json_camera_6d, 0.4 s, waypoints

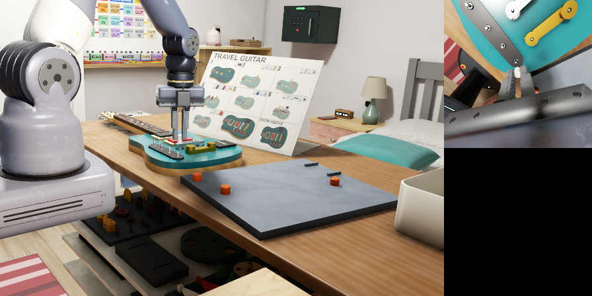R -105 -33 1075, -4 97 25, 96 -4 29, 11. Base. Camera 354, 4 -96 -26
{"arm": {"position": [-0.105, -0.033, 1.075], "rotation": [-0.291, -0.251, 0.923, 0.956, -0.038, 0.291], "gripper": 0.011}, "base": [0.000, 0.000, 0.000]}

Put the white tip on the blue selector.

{"arm": {"position": [-0.163, -0.050, 1.148], "rotation": [-0.289, -0.264, 0.920, 0.956, -0.033, 0.291], "gripper": 0.008}, "base": [0.000, 0.000, 0.000]}
